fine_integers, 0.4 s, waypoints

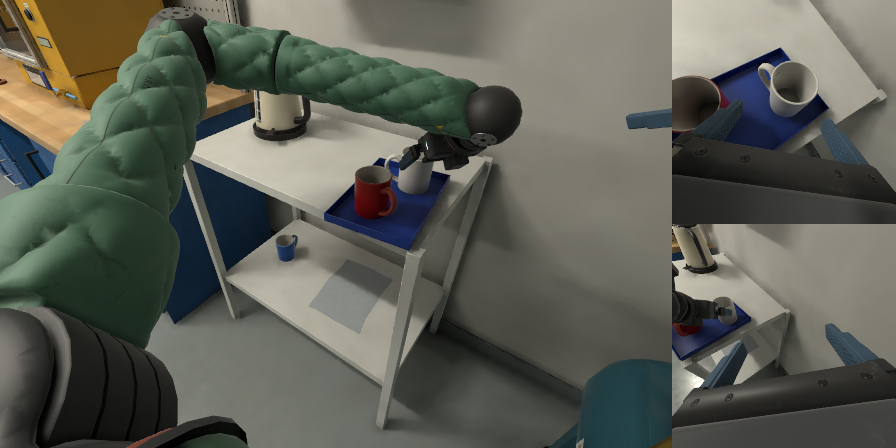R 795 -62 294, 62 64 -46, 78 -54 31, 110. L 764 261 116, 45 53 -72, 77 -64 0, 110. Camera 133 51 453, 63 46 -63, 59 -81 -1
79541,-6217,29371,-20967,-13755,-14885,11000,76378,26103,11558,-24027,-11279,-9728,10969

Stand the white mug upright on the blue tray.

79515,-6276,29427,-20966,-13765,-14891,11000,71687,24037,16034,-23503,-11107,-10406,10969
